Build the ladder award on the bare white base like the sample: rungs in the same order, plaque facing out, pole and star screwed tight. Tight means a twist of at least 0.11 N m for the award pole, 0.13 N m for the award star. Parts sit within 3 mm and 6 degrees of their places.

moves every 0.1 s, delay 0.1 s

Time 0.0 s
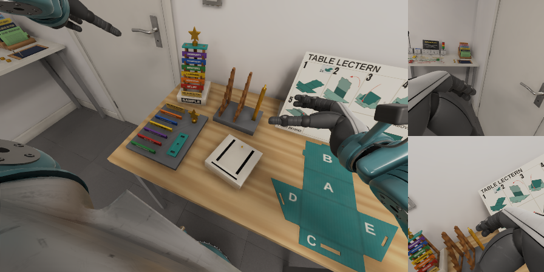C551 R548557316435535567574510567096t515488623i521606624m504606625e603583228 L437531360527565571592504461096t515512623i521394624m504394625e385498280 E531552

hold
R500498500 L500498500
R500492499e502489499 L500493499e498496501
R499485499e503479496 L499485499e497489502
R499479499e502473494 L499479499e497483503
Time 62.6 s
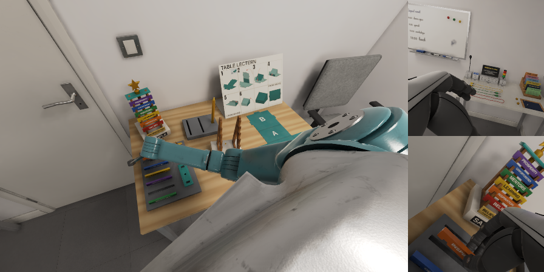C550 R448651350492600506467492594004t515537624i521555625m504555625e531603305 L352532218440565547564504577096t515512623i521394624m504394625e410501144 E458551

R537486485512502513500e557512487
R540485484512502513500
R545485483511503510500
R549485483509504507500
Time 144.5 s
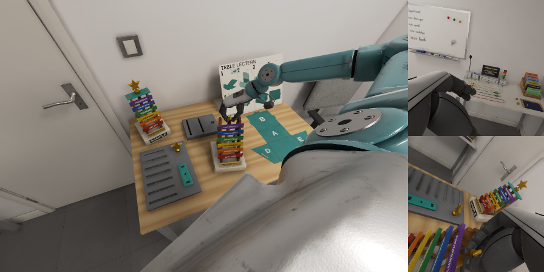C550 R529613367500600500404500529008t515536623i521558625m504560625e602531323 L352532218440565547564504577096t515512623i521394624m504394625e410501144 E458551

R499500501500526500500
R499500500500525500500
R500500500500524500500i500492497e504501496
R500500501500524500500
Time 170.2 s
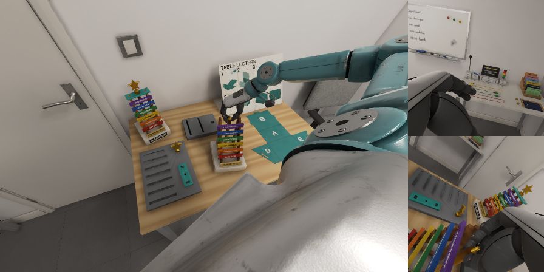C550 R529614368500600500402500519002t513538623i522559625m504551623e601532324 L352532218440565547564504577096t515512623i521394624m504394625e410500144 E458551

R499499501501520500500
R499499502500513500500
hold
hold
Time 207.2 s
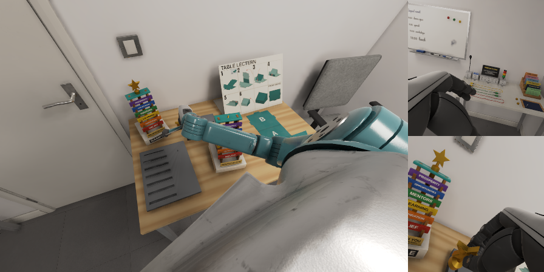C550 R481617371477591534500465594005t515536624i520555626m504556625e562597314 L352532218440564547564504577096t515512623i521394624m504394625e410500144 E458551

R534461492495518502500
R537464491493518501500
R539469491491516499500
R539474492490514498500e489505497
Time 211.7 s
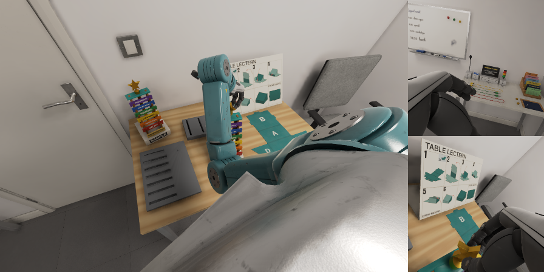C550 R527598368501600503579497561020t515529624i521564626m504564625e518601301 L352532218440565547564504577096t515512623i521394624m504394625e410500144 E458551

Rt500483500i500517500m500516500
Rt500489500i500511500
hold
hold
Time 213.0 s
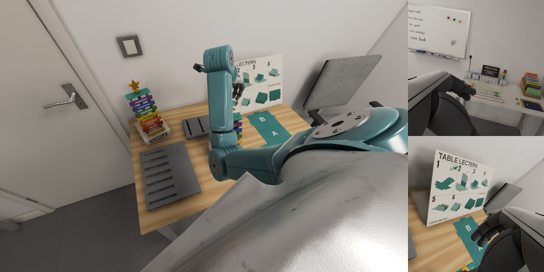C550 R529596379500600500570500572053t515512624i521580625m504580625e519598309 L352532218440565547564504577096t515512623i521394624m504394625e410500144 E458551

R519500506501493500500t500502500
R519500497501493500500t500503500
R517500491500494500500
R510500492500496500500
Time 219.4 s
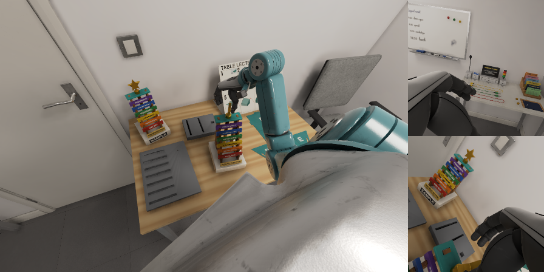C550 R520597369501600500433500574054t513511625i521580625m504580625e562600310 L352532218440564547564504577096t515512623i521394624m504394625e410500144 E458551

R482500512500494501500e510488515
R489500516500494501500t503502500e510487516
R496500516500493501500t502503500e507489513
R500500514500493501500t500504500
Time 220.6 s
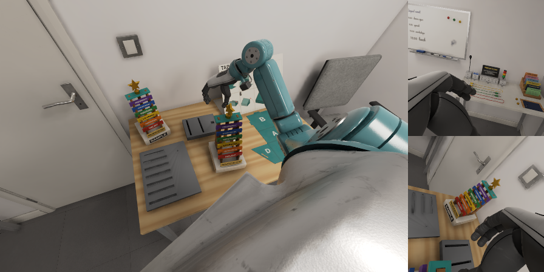C550 R514594368500600501408500539050t514515624i521580625m504580625e572590319 L352532218440565547564504577096t515512623i521394624m504394625e410500144 E458551

R523497484499485500500e530488493
R527499495500485500500e530484495
R524500506500485500500e521484502
R518500514499486500500
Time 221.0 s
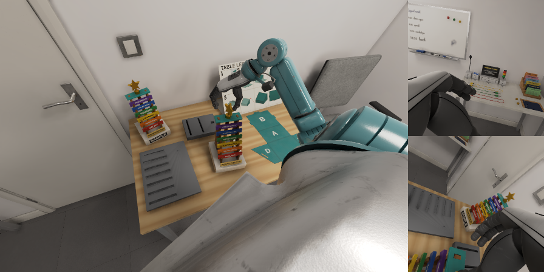C550 R524593365500600501401500517051t515514624i521580625m504580625e584584317 L352532218440565547564504577096t515512623i521394624m504394625e410500144 E458551

R510500511499491500500
hold
hold
R500500500
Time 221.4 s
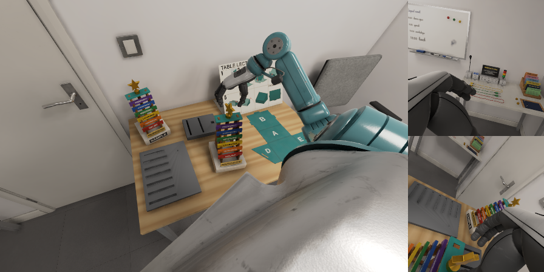C550 R527593368500600500400500509051t515514624i521580625m504580625e584582319 L352532218440565547564504577096t515512623i521394624m504394625e410500144 E458551

R500501500t500503500i500497500m500497500
R500505500t500505500i500495500m500495500
R500509499m500495500
R500510499t500504500i500495500m500495500
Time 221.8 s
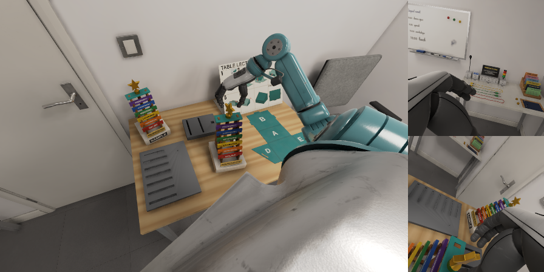C550 R527595368500600500400500509043t515518624i521576625m504576625e584583318 L352532218440565547564504577096t515512623i521394624m504394625e410500144 E458551

R500508499t500504500i500496500m500496500
R500505500500500499500i500498500m500499500
Rt501516497i499490498m500495498
Rt500501500i500499500m500499500
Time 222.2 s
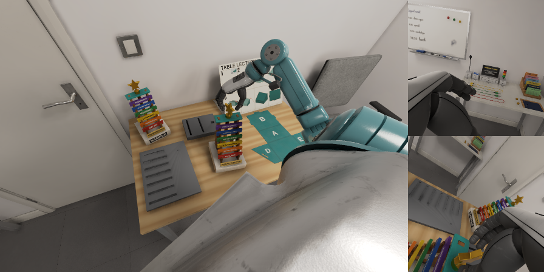C550 R527597368501600500400501509032t515524624i521571625m504572625e584583317 L352532218440565547564504577096t515512623i521394624m504394625e410500144 E458551

Rt501511498i500492499m500495499
Rt502520494i500486496m500491498
Rt504535485i499476491m500486495
Rt504532485i499480492m500487496
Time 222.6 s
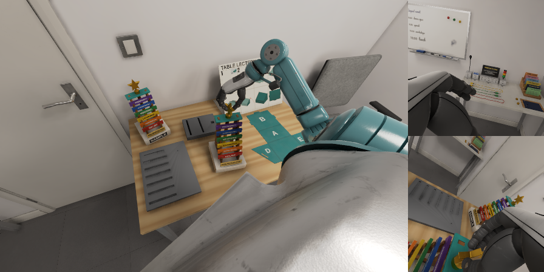C550 R527598368501600500400501509009t516536621i521556621m504565624e584583317 L352532218440565547564504577096t515512623i521394624m504394625e410500144 E458551

R499500500500501501500t504530486i499485494m500486496
R498500500500505501500t504529486i499484494m500486496
R498501500500510500500t504530484i499482492m501486495
R498502500500515500500t504533483i500480491m501486495
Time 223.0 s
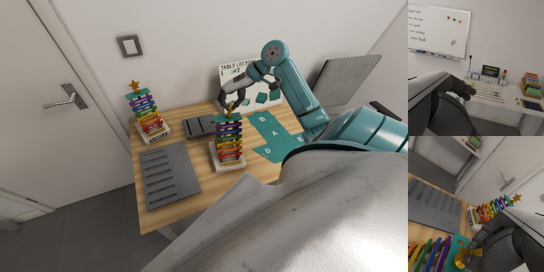C550 R527597368500600500401500516006t516537622i522555622m504562624e584584316 L352532218440564547564504577096t515512623i521394624m504394625e410500144 E458551

R498503500500518500500m501485494
R498504499500520500500t504534482i495484492
R498505500500520500500
R498506501500520500500
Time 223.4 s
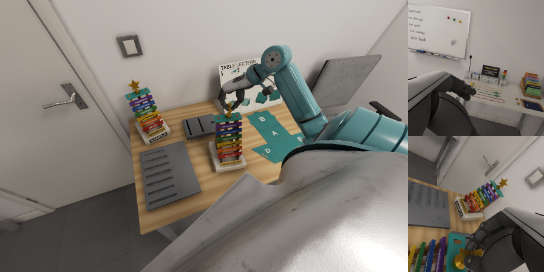C550 R526598368500600500409500542005t514536622i525552622m505562624e585588312 L352532218440564547564504577096t515512623i521394624m504394625e410500144 E458551

R498507501500521500500
R498507501500521500500
R498507501499520500500t507535482
R499507501499520500500e492509493
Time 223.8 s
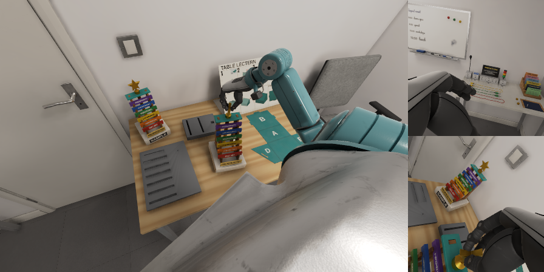C550 R526598368500600501425499566005t513536622i526551621m505562625e584590309 L352532218440564547564504577096t515512623i521394624m504394625e410500145 E458551

R499507502499521500500
R499507502499521500500t509535481
R499507502499520500500
R499507502499520500500
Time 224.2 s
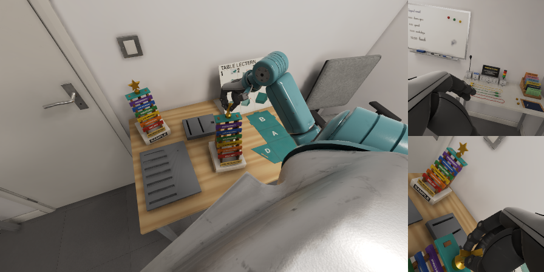C550 R526598368500600501447499585005t513536622i526551621m505562625e580593308 L352532218440564547564504577096t515512623i521394624m504394625e410500145 E458551

R499507502499521500500
R499507502499521500500t510535481i494485492m500484493
R499507502499521500500
R499507503499521500500
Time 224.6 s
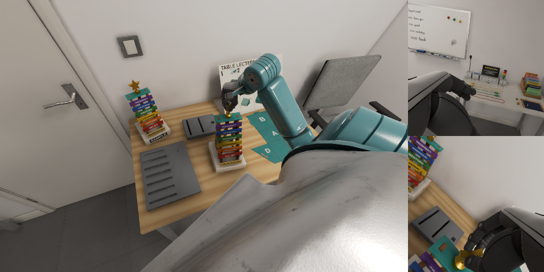C550 R525598368500600501474499597006t512536622i522551622m505563625e576595309 L352532218440564547564504577096t515512623i521394624m504394625e410500145 E458551

R500507503499521499500t513536481
R501507503499521500500i498486493
R501507503499521500500
R501507503499519500500t515536480i498486492
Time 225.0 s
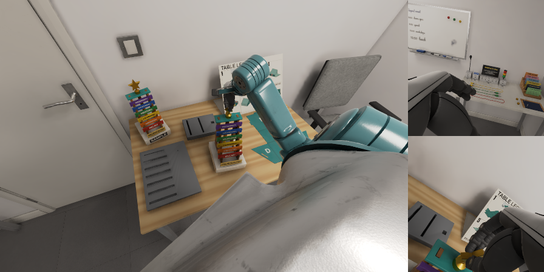C550 R525598369500600501503499600006t511536622i523550622m506563625e570596312 L352532218440564547564504577096t515512623i521394624m504394625e410500145 E458551

R500506503499517500500e501493510
R500506503499516500500e526471522
R501506503499515500500t517536480i499487493m499482492e535458528
R503507503499512500500e526464522
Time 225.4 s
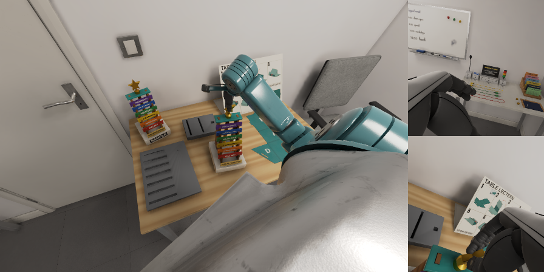C550 R525598369500600501524499597006t509536622i522550621m506564625e577586320 L352532218440564547564504577096t515512623i521394624m504394625e410500145 E458551

R503507502499507500500t519536479m499481491e512482510
Rt518536479i494487492
hold
hold
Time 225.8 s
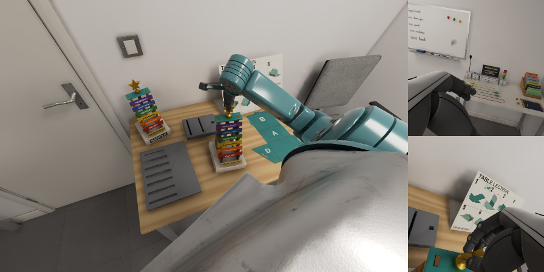C550 R525598369500600501529499596006t511536622i523549621m506564625e581581323 L352532218440564547564504577096t515512623i521394624m504394625e410500145 E458551

R500506502499505500500e503490506
R501506503499509500500t520537479i497487493e507477514
R501507503499513500500e508467519
R502507502499515500500e504463520
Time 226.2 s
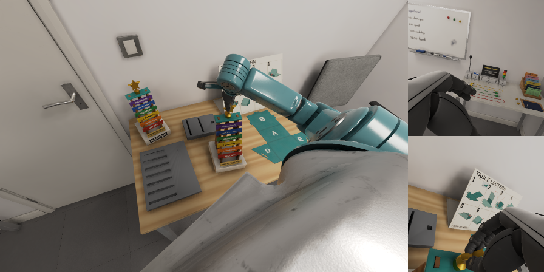C550 R525598369500600501538499593006t510536622i522550621m506564625e583572328 L352532218440564547564504577096t515512623i521394624m504394625e410500145 E458551

R502507502499514500500e502468516
R503507502499512500500e499477512
R503507502499508500500e499489506
Ri499488493m499480491e499497502
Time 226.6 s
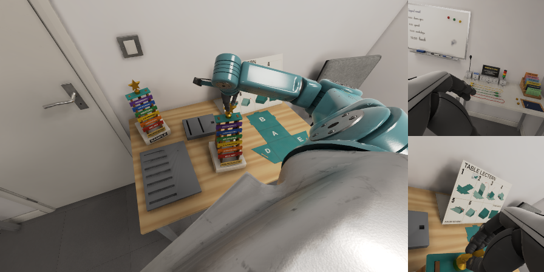C550 R525598370500600501551499586006t510536622i521550621m506564625e583562334 L352532218440565547564504577096t515512623i521394624m504394625e410500145 E458551

hold
Ri500489494
R501501501500500500500i502491496
hold
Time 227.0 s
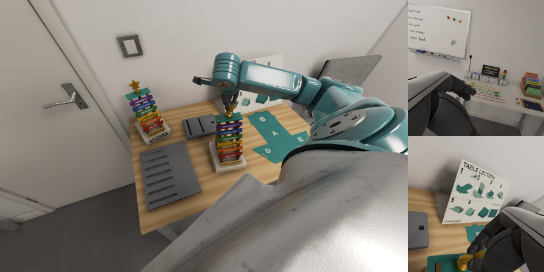C550 R525598369499600501550499587006t508536622i520550621m505564625e583562334 L352532218440565547564504577096t515512623i521394624m504394625e410500145 E458551

Ri500489494
hold
R500500501500500500500
Ri499488493
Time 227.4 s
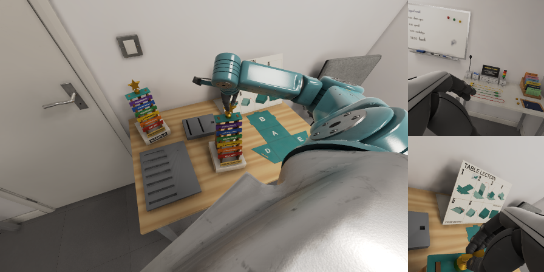C550 R524597369499600501549499587006t509536622i521550621m505564625e584561333 L352532218440564547564504577096t515512623i521394624m504394625e410500144 E458551

hold
hold
R500500500500500500500
hold
hold
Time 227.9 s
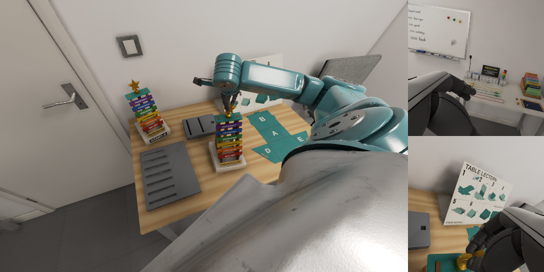C550 R524597369499600501547499588006t510536622i521551622m505564626e584560333 L352532218440564547564504577096t515512623i521394624m504394625e410500144 E458551

hold
Ri499487493m500480489
Rt513522492i499493497m500488495
Rt501502500i500499500m500499500
Rt500499500i500501500m501501500
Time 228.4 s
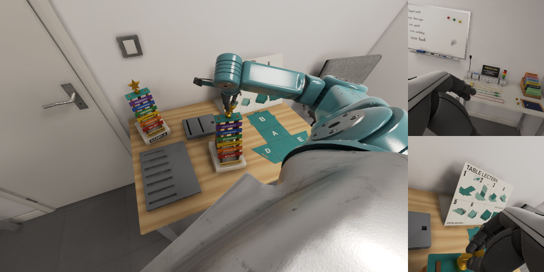C550 R524597369499600502547499588007t509536622i520551622m504564626e584560333 L352532218440565547564504577096t515512623i521394624m504394625e410500144 E458551

Rt501499500i500501500m500502500
Rt502499500i500502500m500502500
Rt502498500i500503500m500502500
Rt504490501i501512502m500508500
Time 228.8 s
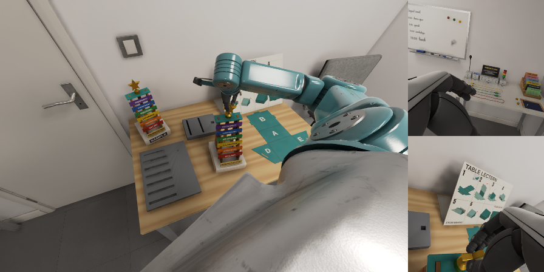C550 R524597369499600501548499588012t508533623i521554622m505567626e584561333 L352532218440565547564504577096t515512623i521394624m504394625e410500144 E458551

Rt506482501i501520503m500514499
Rt505484501i500518502m500510499
Rt503492501i500511501m500504500
Rm500498500
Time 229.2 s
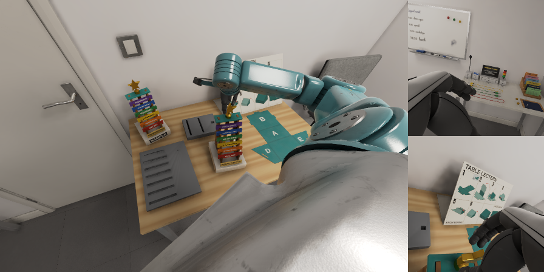C550 R524597369499600501548499588045t514516624i521574625m505579625e584561333 L352532218440565547564504577096t515512623i521394624m504394625e410500144 E458551

Ri500502500
Ri500501500
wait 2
R502494501e502492502
R504486502e504484503
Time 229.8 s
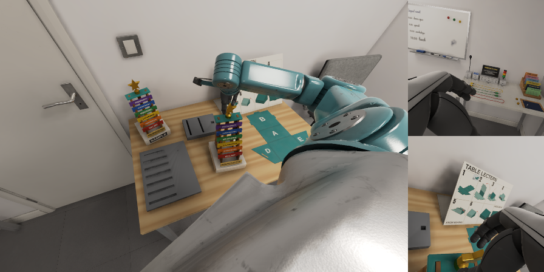C550 R525596369499600501548499588044t515517624i521576625m505576625e584560333 L352532218440565547564504577096t515512623i521394624m504394625e410500144 E458551

R504479501e504481504
R502476501501498500500e501482504
R502476505503494498500e504484502
R504479510505489497500
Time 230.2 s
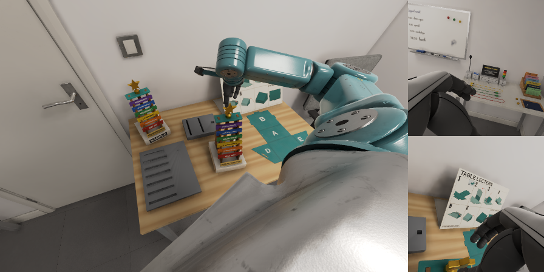C550 R526587370500600503544497590044t515517624i521576625m505576625e586552335 L352532218440565547564504577096t515512623i521394624m504394625e410500144 E458551

R508484513506486497500
R512489514507484497500
R517494512508483496500
R521497510508483496500
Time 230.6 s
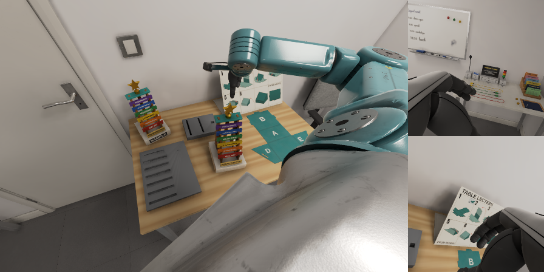C550 R531582376504599514523485596044t515517624i521576625m505576625e596539329 L352532218440565547564504577096t515512623i521394624m504394625e410500144 E458551

R524499507507483496500
R526499505507483496500
R529500502507483497500
R531501499507484497500
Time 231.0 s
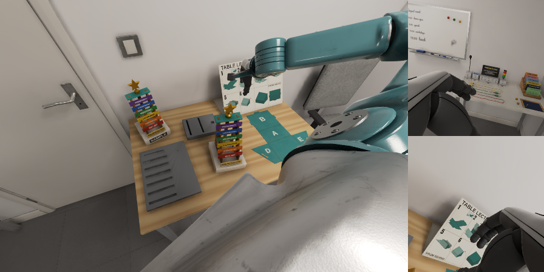C550 R542582379505597526497474597044t515517624i521576625m505576625e604514315 L352532218440564547564504577096t515512623i521394624m504394625e410500144 E458551

R532502493507484497500
R531503489506484497500
R526503489505487497500
R519502491503492498500
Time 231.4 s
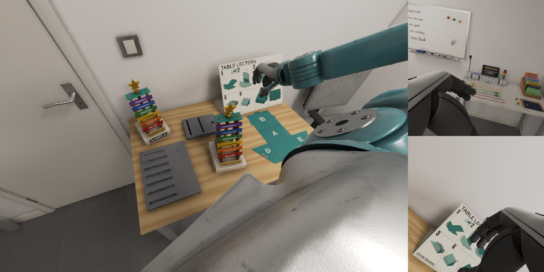C550 R555582376503593536475466591044t515517624i521576625m505576625e608504300 L352532218440564547564504577096t515512623i521394624m504394625e410500144 E458551

R510502495501496499500
R503501499
hold
hold
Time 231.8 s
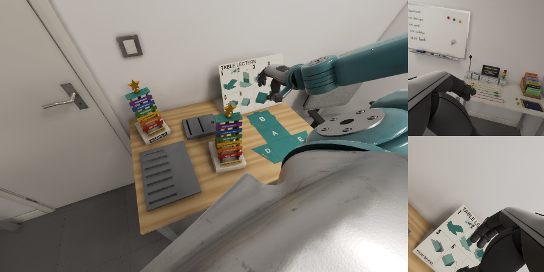C550 R558583374502593537471466589044t515517624i521576625m505576625e609504297 L352532218440565547564504577096t515512623i521394624m504394625e410500144 E458551

hold
hold
hold
hold
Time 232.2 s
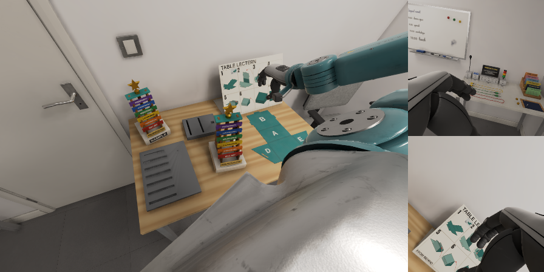C550 R558583374502593536471466589044t515517624i521576625m505576625e609504297 L352532218440565547564504577096t515512623i521394624m504394625e410500144 E458551

hold
hold
hold
hold
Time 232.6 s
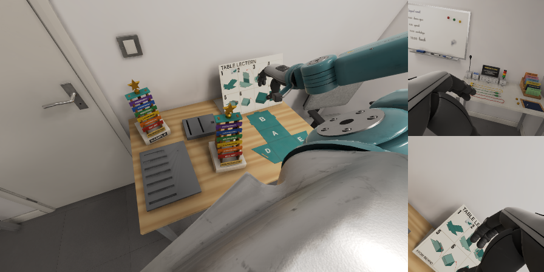C550 R558583374502593536471466589044t515517624i521576625m505576625e609504297 L352532218440565547564504577096t515512623i521394624m504394625e410500144 E458551

done
